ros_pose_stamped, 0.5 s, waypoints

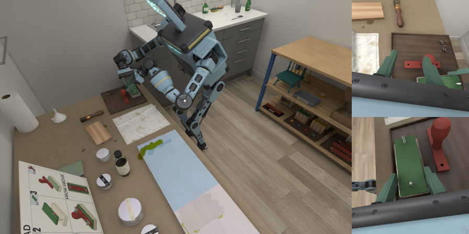R 513 -64 45, 4 77 -64, 100 -5 0, 55. L 572 83 132, 75 -21 -63, -27 -96 0, 52. Base. Camera 833 1173 845, -35 -65 -68, -86 51 -4
right_pose: {position: {x: 0.5132, y: -0.0643, z: 0.0455}, orientation: {x: -0.657, y: -0.625, z: -0.306, w: 0.292}}
right_gripper: {position: 0.0547}
left_pose: {position: {x: 0.5720, y: 0.0835, z: 0.1322}, orientation: {x: 0.894, y: -0.122, z: 0.428, w: 0.058}}
left_gripper: {position: 0.0523}
base: {forward: 0.0000, left: 0.0000, turn_left: 0.000}

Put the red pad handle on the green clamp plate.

right_pose: {position: {x: 0.5118, y: -0.1004, z: 0.0927}, orientation: {x: -0.654, y: -0.627, z: -0.306, w: 0.292}}
right_gripper: {position: 0.0658}
left_pose: {position: {x: 0.5686, y: 0.0134, z: 0.1070}, orientation: {x: 0.902, y: -0.040, z: 0.429, w: 0.016}}
base: {forward: 0.0002, left: -0.0001, turn_left: 0.000}
